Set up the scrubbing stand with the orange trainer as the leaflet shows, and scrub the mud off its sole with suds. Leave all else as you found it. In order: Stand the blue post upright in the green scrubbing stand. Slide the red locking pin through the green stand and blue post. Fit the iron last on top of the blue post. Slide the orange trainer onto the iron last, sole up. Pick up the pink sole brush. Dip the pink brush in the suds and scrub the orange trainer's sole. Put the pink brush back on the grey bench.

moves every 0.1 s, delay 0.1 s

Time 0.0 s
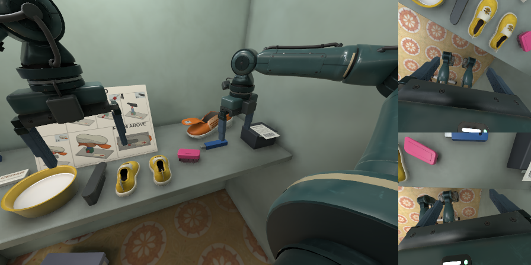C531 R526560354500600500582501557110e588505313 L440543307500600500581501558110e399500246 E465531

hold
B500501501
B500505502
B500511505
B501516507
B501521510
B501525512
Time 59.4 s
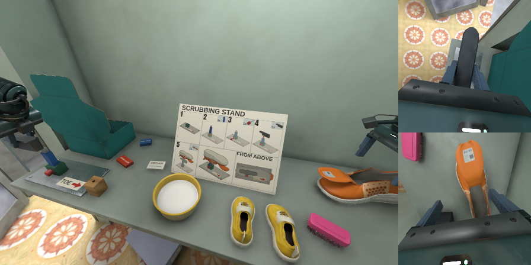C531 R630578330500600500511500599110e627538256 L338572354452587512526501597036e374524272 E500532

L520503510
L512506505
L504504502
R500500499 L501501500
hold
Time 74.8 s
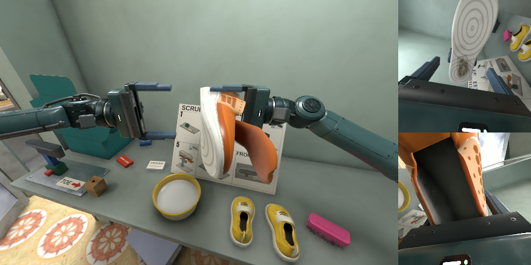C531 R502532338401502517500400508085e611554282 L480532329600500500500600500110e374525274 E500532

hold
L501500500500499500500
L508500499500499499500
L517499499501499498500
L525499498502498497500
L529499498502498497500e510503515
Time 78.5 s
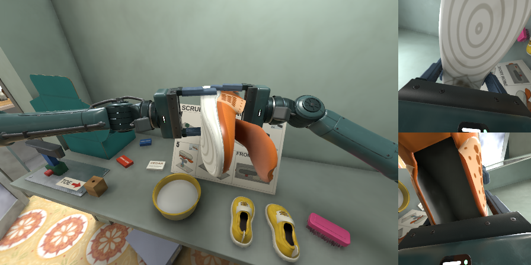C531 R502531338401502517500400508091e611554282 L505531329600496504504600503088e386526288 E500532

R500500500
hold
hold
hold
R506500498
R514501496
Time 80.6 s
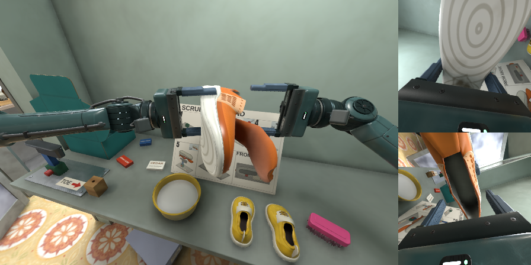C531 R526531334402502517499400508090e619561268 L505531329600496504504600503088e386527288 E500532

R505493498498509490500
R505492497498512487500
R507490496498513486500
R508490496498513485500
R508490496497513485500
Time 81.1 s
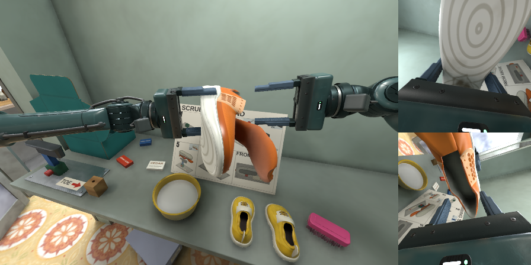C531 R529528332408521533482402512069e624550263 L505531329600496504504600503088e386527288 E500532

R508490497497513486500
R508490496498513486500
R508490496498513486500
R509490496497513486500
R510489496497513485500
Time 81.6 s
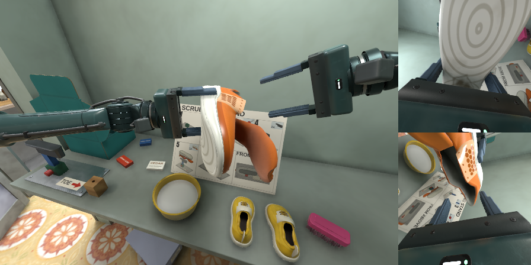C531 R533522330427545552461411523069e624540265 L505531329600496504504600503088e386527288 E500532

R509490496498513486500
R508490496498512487500
R507492496498509490500
R505494497499507492500
R503497498
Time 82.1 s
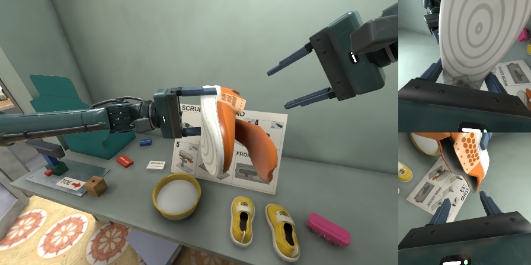C531 R538517328452562562448423536069e619530273 L505531329600496504504600503088e386527288 E500532

Re500495498
hold
R500500500500500500500
hold
B500502500
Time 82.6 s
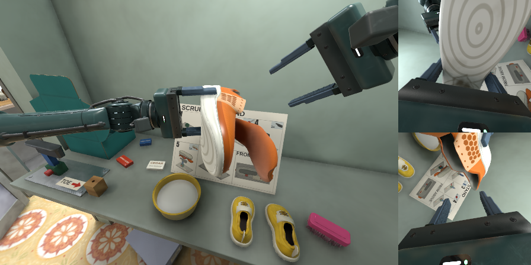C531 R539516328457564564446425538069e618528273 L505531329600496504504600503088e386527288 E500532

B499505500
B498509500
B498514500
B498518500
B497522501
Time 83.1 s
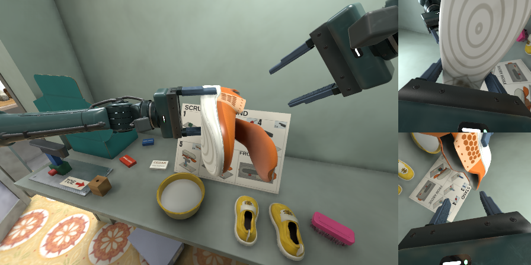C531 R539516328457564564446425538069e619528273 L505531329600496504504600503088e387527288 E500531

L499499500 B496526501
B495529500
B495532500
B495534500
B495536501
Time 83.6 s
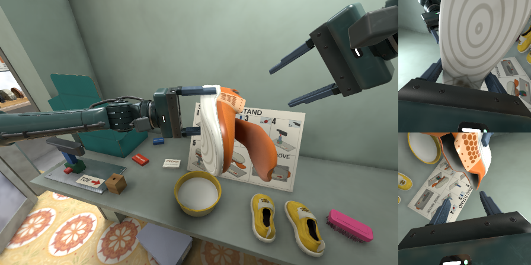C531 R539516328457564564446425538069e620528273 L505531329600496504504600503088e388527288 E500532

B495537501
B494538501
B494539500
B494540500
B494539500
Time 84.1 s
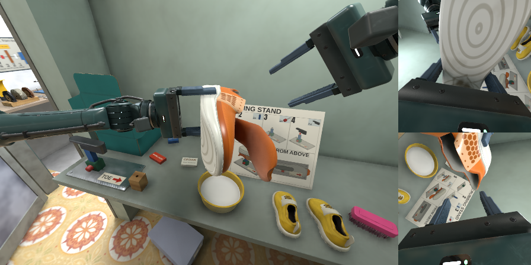C531 R539516328457564564446425538069e620528273 L505531329600496504504600503088e388527288 E500532

B494538501
B495537501
B495534501
B495532500
B495529500
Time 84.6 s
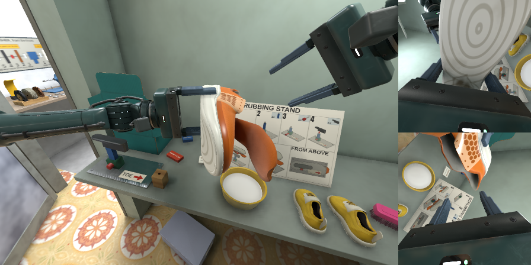C531 R539516328457564564446425538069e620528273 L505531329600496504504600503088e388527288 E500532

B496527500
B497523501
B498519500
B498515500
B498511500
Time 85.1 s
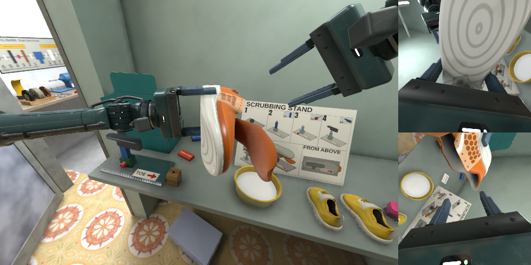C531 R539516328457564564446425538069e619528273 L505531329600496504504600503088e387527288 E500532

B499507500
hold
hold
hold
hold
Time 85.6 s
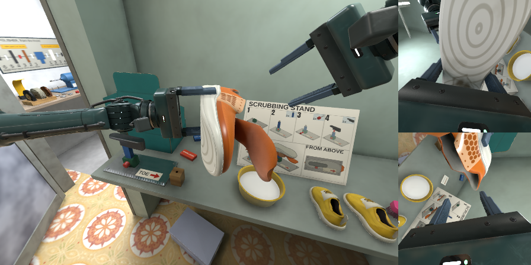C531 R539516328457564564446425538069e618528273 L505531329600496504504600503088e386527288 E500532

hold
hold
R501501500 L499500500
R508505499498503500500 L495501500498498502500
R517510498496506501500 L490503501496496505500
R529517497494509501500 L484504502494494509500
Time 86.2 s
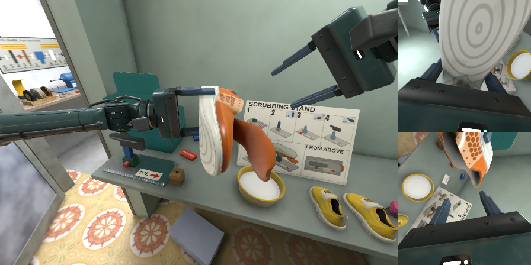C531 R541517328459565564447426541069e619528272 L503532329600498505502600501088e385526287 E500532

R538523497492512501500 L479506503493492511500
R543526497490515501500 L475507504492491512500
R545527496489515502500 L473508504491490513500
R546527496489515502500 L473508504490490513500
R546527496490515501500 L474507503490490513500
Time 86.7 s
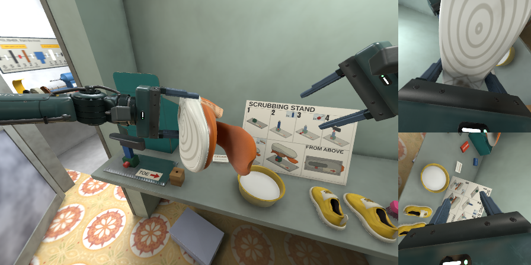C531 R562530326471574561462433563069e626534259 L491535331596521520482597485088e381512276 E500532

R545527496490516501500 L473508503491491513500
R545526496490516501500 L472508503491491513500e506469475
R546526496489515502500 L472508503491490513500e507474477
R545527495489515502500 L472507503491490513500e502484481
R545527495490515501500 L472508502490490513500e497495486
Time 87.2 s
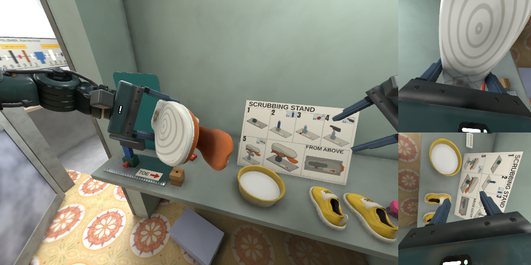C531 R586544324484584552484446583069e630537243 L476539333584546530465587464088e382496262 E500532

R544526495490515501500 L471508503490490513500e495500490
R545527495490515501500 L471507503491490514500e497500492
R545527495490515501500 L471506503491490514500e498499493
R545526495490516502500 L471507502491490513500e500498495
R544526495489516502500 L470507502490490513500e501497497
